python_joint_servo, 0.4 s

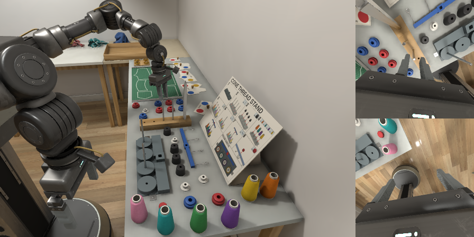R joints 125 39 -114 115 -78 24 163, 474 -280 267, 0 0 -100, 0 -100 0, 110. L joints 114 41 -123 92 -64 15 -71, 589 343 181, 13 -8 -99, -53 -84 0, 26. Torso joints 703. Base. Camera 694 -550 675, -3 82 -57, 100 4 1
right.servo_j([2.180, 0.675, -1.982, 2.010, -1.362, 0.417, 2.851])
right.gripper.move(0.110)
left.servo_j([1.990, 0.711, -2.145, 1.608, -1.117, 0.259, -1.241])
left.gripper.move(0.026)
torso.move(0.703)
base.move(0.000, 0.000, 0.000)

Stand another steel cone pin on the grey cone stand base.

left.servo_j([1.857, 0.711, -2.152, 1.587, -1.029, 0.168, -1.252])
